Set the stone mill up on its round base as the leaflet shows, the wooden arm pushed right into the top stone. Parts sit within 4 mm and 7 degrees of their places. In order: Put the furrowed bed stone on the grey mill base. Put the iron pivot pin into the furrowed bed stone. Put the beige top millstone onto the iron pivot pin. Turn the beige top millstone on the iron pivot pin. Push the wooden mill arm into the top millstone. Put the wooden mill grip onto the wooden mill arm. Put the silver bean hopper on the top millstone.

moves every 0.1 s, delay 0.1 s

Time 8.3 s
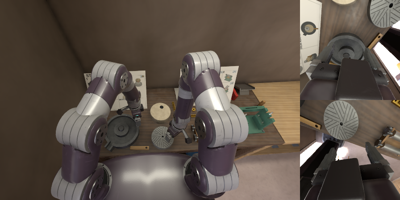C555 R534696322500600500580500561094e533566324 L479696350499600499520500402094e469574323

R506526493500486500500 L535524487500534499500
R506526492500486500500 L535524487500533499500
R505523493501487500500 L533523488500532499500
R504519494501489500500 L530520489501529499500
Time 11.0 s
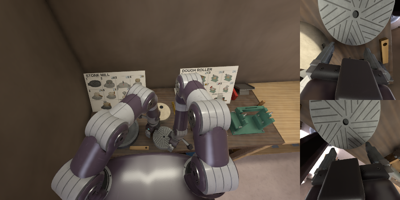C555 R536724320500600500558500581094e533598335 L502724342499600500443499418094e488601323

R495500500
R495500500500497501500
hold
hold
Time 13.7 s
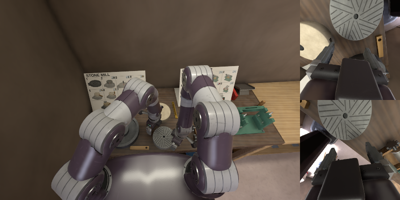C555 R539712318499600500557500583094e538586333 L504712343500600500443500418094e489590320

R499507500 L500507498
R498514501 L500514498
R498520502500500499500 L500520498
R498522502 L501522498
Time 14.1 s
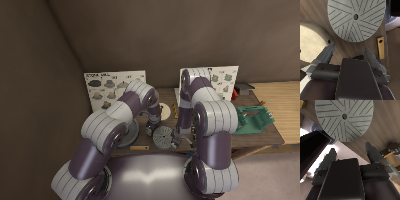C555 R539718319500600500557500582094e537592334 L504717342499600500443499418094e490595321

R498518501 L501519497
R498512500501500500500 L500513498
R499506499 L500506498
R499501499
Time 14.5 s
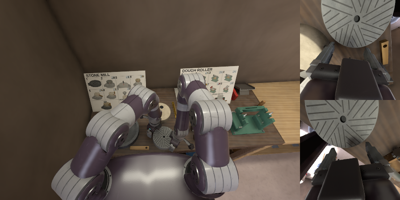C555 R538724319500600500557500582094e536597335 L505724342499600500443499418094e491600322

hold
hold
R499506500 L499506499
R499513500 L500512499
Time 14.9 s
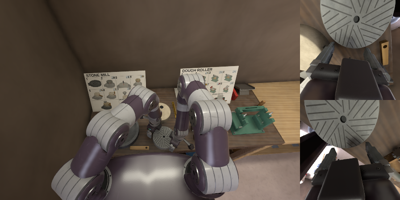C555 R538725320500600500557500582094e536599336 L505725342500600500443500418094e491602322

R498514500 L500513499
R498511501 L501510499
R497507502 L502508497
R495504504 L504505496
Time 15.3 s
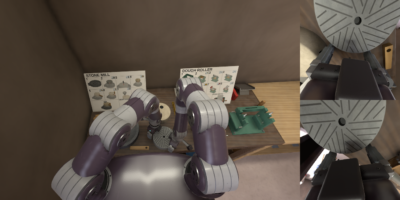C555 R538730320500600500557500582094e535604336 L506730341499600500443499418094e491607322

R494501505 L505503495
R494500506 L505500495
R495499507 L504500496
hold
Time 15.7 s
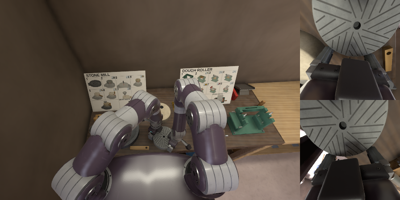C555 R537731321500600499556500583094e534605336 L507731340500600500443500418094e492608321

hold
R493488508 L504488496
R491476509 L503475497
R485465511 L497464499
R477462511 L490461499
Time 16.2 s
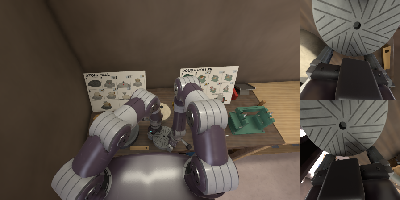C555 R536725320500600499557501582094e532597334 L505725340499600500443499418094e491600320

R468465513 L481465500
R462470515 L476470502
R458475517 L471476503
R455479517503500501500 L469481503
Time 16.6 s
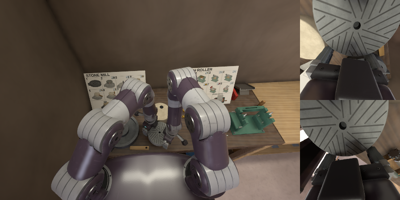C555 R525713323501600498557502582094e521584329 L495713343500600501443501418094e482588323

R452483517 L467485502
R451486517503500501500 L466488502499499500500
R449488517 L465491502
R448490517 L465493501
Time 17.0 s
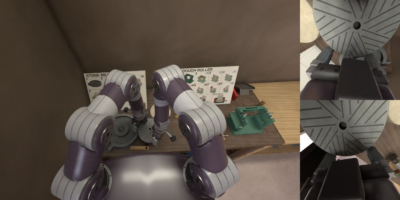C555 R509708326501600497558502582094e508580323 L479708346501600502442502418094e470584325

R448492517 L465495501
R448493517 L465496501498499501500
R449494517 L466498500
R449494516504499502500 L466499500
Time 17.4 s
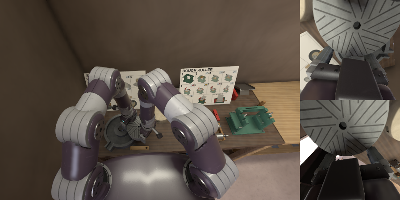C555 R492708329502600497558502581094e499582319 L463707350501600502442502419094e457583328

R448495516 L466501499
R448495516 L467502499498499501500
R451496515 L470502498
R455495514 L474502497
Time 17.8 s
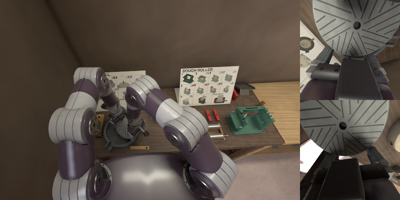C555 R476709332503600497559501581094e491586315 L446709353501600503441503419094e445585329

R463494513 L482502496
R471493512 L490500495
R480492510 L499499493
hold
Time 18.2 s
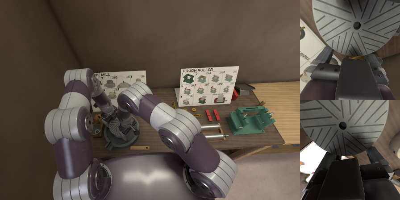C555 R467710334503600497559501581094e489590314 L438710355501600503441502419094e440587329

R488491508
hold
hold
R487498507 L505505488
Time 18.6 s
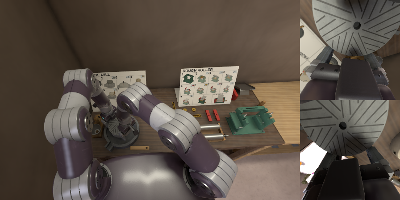C555 R466710334502600497559501581094e488590314 L437710355500600503441502419094e440587330

R487504506 L504511486
R488506506 L505513487
R489503508 L506510489
R490502508 L507508489
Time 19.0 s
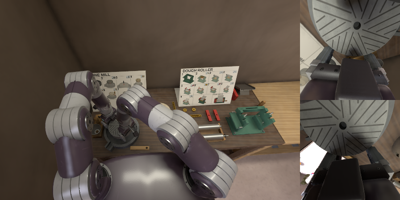C555 R466715333502600497558501581094e487595314 L436715354500600503442502419094e439592331

R490500508 L508507489
R490498508
L507505489
hold
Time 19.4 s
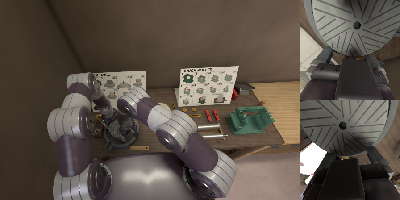C555 R465717334501600498558501581094e486596315 L436717355500600502442501419094e438593332

hold
R494497505 L502503493
R498497501 L497501498
R503496498 L493496502
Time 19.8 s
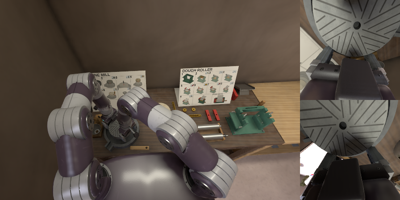C555 R465717334500600499558501581094e486596315 L435717355500600501442501418094e438593332

R507495494 L490488506
R509490492 L493474504500498500500
R508483494e506484495 L497464501500493500500
R508474496e510478495 L499464501500483500500
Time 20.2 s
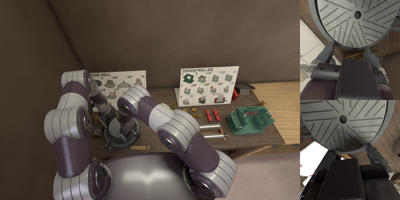C555 R468713332500600500558500582094e488590313 L433708356500600500446501416094e437585329

R509467499 L498468502500473500500
R514465503 L496471502499468500500
R520468505 L495472502499468500500
R525469506 L495472503500468500500
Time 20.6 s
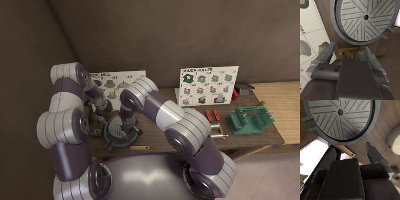C555 R473699333500600501558500582094e494578312 L431695357500600500486500401094e436576326

R528470506 L495472503500468500500
R528471506 L495472502499468500500
R528471506 L494471503499468500500
R529471506 L494472503500468500500
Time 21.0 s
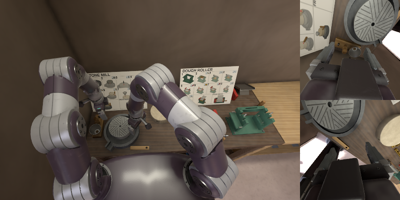C555 R483688336500600500558500582094e501569312 L428685359500600500528500404094e436570323

R529472507 L494473503500468500500
R529472507 L494472503500468500500
R530472507 L494472503499468500500
R530473506 L495472502499468500500
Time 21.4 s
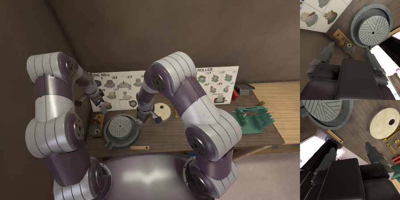C555 R496675339499600500558500582094e515556310 L425672361500600500574500432094e435561317

R530473506 L494472503500468500500
R529473506 L494473503500468500500
R528474507 L494472504500468500500
R526477506 L494473503500468500500
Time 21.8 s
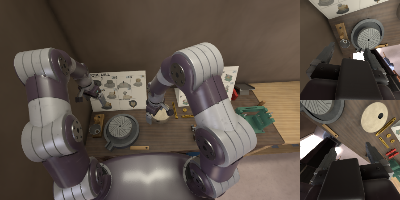C555 R508664342499600500558500582094e525548306 L422661363500600500597500474094e435556313

R522481505 L493473503500468500500
R516486503 L494474503500470500500
R511490502 L495477502500473500500
R506494501 L496483501499480500500
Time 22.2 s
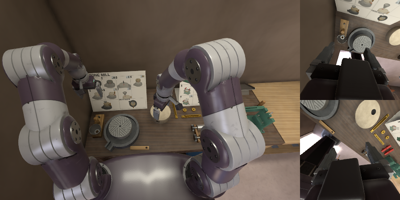C555 R515658344500600500558500582094e529545303 L419650364500600500598500519094e434552310

L497488501500486500500
L499493500500493500500
L500497499
hold
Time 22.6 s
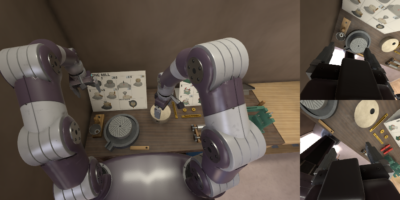C555 R516657344500600500558500582094e530545303 L418647365500600500595500531094e434551309

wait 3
L502499499
R502500499
L502499499
hold
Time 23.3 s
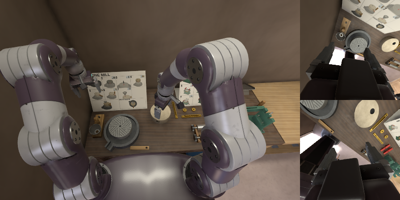C555 R516657344500600500558500582094e530545303 L418647365500600500595500531094e434551309

hold
hold
R500501499 L500501499
R500505499e500506501 L501505499e499505502
R501512499e500513501 L501512499e500512502
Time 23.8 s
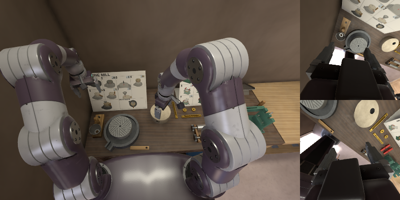C555 R516658344500600500558500582094e530545303 L418647365500600500595500531094e434551309

R501519499e500518502 L501519499e499518502
R501520499e499519503 L500520499e499519502
R500517499e500517502 L500517499e500517501
R500515498e500516500 L501515499e500516500
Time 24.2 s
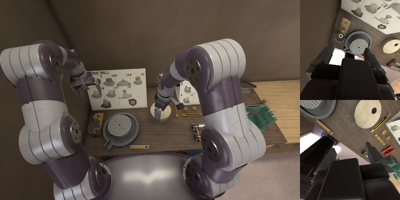C555 R516659344500600500558500582094e529547304 L418649365500600500595500531094e434553310

R501515498e500516500 L501514498e500516500
R501515499e500516501 L501515498e500517500
R501516499e500517501 L501516499e500517501
R501516499e500517501 L501516500e500517501
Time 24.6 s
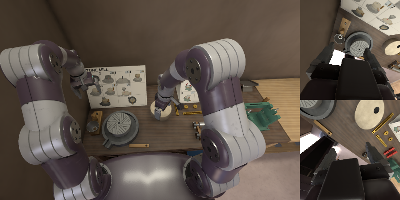C555 R516659344500600500558500582094e529546304 L418649365500600500595500531094e434552310

R501515499e500516500 L500514499e500516500
R500515499e500516500 L500514499e500516500
R500515499e500516500 L501515499e500517501
R501515499e500516500 L501515499e500517501
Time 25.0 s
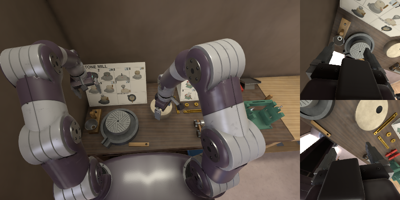C555 R516660344500600500558500582094e529546304 L418649365500600500595500531094e434552310

R501515499e500516500 L501515499e500516500
R500515499e500516500 L501515499e500516500
R500515499e500516501 L500515499e500517500
R501515499e500516501 L500515499e500517500
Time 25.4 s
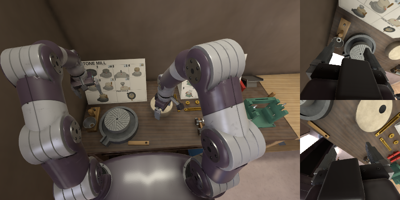C555 R516659344500600500558500582094e529547304 L419649365500600500595500531094e434553310

R501512499e501515499 L501512499e500515499
R501506499e502511496 L501506499e501511498
hold
hold
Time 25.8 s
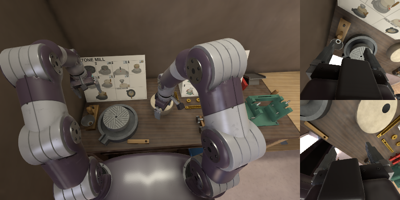C555 R516658344500600500558500582094e530545303 L419648365500600500595500531094e434551309

hold
hold
L493500503500500500460
R500500499 L484499507500500500460
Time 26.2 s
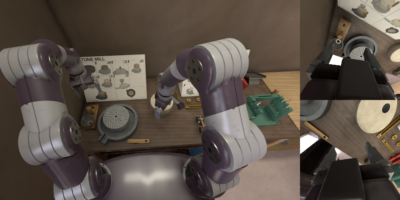C555 R516658344500600500558500582094e530545303 L418647365500600500595500531088e434552310

L477500511500500500460
L474500512501500500474
L478500510
L486499507
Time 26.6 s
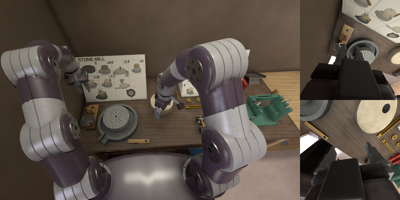C555 R516658344500600500558500582094e530545303 L408648370500600500595500531028e428556314

L493499503
L499499500500500500500
L501499499
hold
